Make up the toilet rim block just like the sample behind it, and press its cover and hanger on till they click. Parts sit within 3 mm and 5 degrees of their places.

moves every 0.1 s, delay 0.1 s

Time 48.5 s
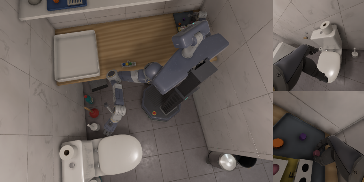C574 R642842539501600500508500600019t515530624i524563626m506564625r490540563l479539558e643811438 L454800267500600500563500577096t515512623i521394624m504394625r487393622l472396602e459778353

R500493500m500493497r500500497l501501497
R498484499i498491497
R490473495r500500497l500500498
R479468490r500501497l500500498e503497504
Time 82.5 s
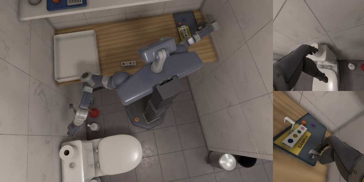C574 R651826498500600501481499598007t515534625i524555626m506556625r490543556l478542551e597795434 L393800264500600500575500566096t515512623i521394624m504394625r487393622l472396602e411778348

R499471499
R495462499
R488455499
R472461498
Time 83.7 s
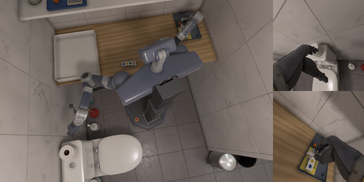C574 R604802498501600501482499598007t515534625i524555626m506556625r490543556l478542551e573801435 L393800264500600500575500566096t515512623i521394624m504394625r487393622l472396602e411778348

R442500500500507501500t501514496m500495498
R442499497500512501500
R443499495500517501500
R443500492500519501500
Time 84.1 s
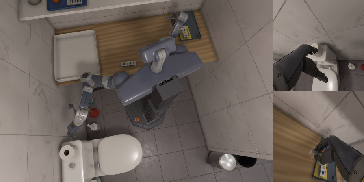C574 R578802498500600500496500600007t514534625i524555626m506557625r490543556l478542551e560807428 L393800263500600500575500566096t515512623i521394624m504394625r487393622l472396602e411778348

R444500488500520500500
R445500483500521500500
R446500479500521501500
R448500475500521501500
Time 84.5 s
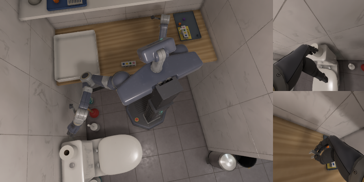C574 R553802491500600501526499597007t514534625i524555626m506557625r490543556l478542551e549810418 L393800263500600500575500566096t515512623i521394624m504394625r487393622l472396602e411778348

R451499471500521501500
R453499467500521501500e471495481
R455500465499521500500e461491473
R457500462499521500500e457487466
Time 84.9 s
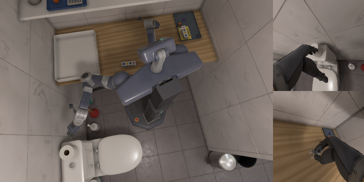C574 R532802478500600502555499584007t514534625i524555626m506557625r490543556l478542551e539810410 L393800263500600500575500566096t515512623i521394624m504394625r487393622l472396602e411778348

R458500459499521501500t503514496e456484460
R460499457500521501500e456478453
R462499456500521500500e458470447
R462500455499521500500e462463445
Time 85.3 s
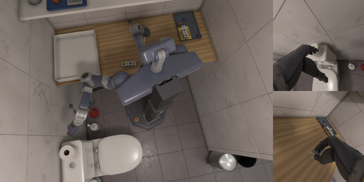C574 R513802460499600501578500562007t514534625i524555626m506557625r490543556l478542551e520803392 L393800263500600500575500566096t515512623i521394624m504394625r487393622l472396602e411778348

R463500454499521500500e467457447
R464499454500521500500e473452451
R465501455500520500500e479448456
R466509458500519500500e486453466
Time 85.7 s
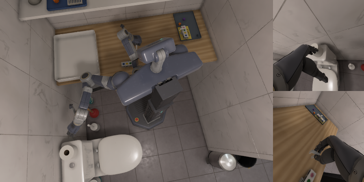C574 R497802440500600501594500535007t514534625i524555626m506557625r490543556l478542551e506786369 L393800263500600500575500566096t515512623i521394624m504394625r487393622l472396602e411778348

R467519462500516500500e491462478
R472528473500511500500e494472489
R479533483500507500500e495478496
R486527491e496486501
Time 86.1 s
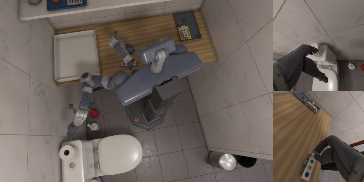C574 R483812426501600501599499515007t514534625i524555626m506557625r490543556l478542551e502769358 L393800263500600500575500566096t515512623i521394624m504394625r487393622l472396602e411778348

R492518496e497490502
R498509499e498494502
R501502499
R502499499500500501500
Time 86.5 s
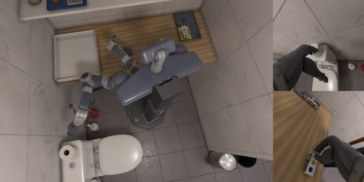C574 R480819424501600501599499513007t514534625i524555626m506557625r490543556l478542551e501764358 L393800263500600500575500566096t515512623i521394624m504394625r487393622l472396602e411778348

hold
R501499500
R501500500
R503505502500502500500
R504511503500504500500
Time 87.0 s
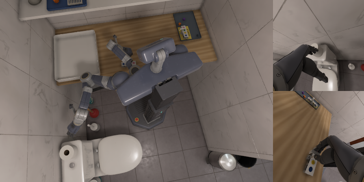C574 R480819424500600501599500513007t514534625i524555626m506557625r490543556l478542551e501764358 L393800263500600500575500566096t515512623i521394624m504394625r487393622l472396602e411778348

R504514502500504500500
R503515501500503500500
R502513500
R501510500
